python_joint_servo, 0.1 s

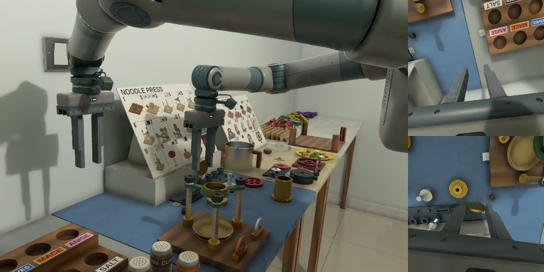R joints 75 23 -84 99 76 -92 90, 586 -61 140, 0 0 -100, 26 97 0, 47. L joints 99 25 -118 66 -71 72 -151, 753 228 194, 0 0 -100, 12 99 0, 38. Torso joints 786. Base. Camera 151 808 449, 44 -87 -22, -89 -46 5
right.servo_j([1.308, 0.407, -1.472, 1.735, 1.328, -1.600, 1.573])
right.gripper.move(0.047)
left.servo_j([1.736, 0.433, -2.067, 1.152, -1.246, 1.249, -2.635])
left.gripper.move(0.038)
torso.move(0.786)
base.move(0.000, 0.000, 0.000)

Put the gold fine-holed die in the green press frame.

right.servo_j([1.336, 0.311, -1.435, 1.797, 1.362, -1.679, 1.877])
right.gripper.move(0.030)
left.servo_j([1.736, 0.433, -2.067, 1.153, -1.246, 1.248, -2.634])
